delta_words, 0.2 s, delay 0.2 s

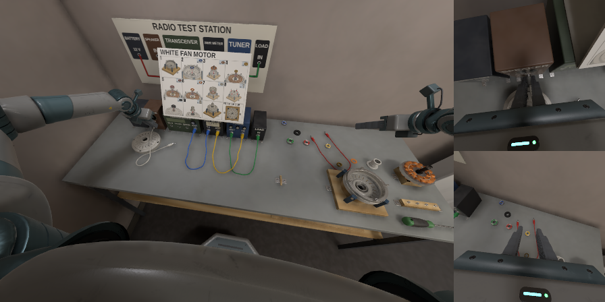R 554 431 439, -2 75 67, 100 0 3, 37. L -416 610 626, 6 92 39, 99 0 -15, 11. Base. Camera 662, 0 81 59, 100 0 0

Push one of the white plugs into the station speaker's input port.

R down 1 away 1 tipaway 0 L away 3 tipaway 1 close 11 B500500500
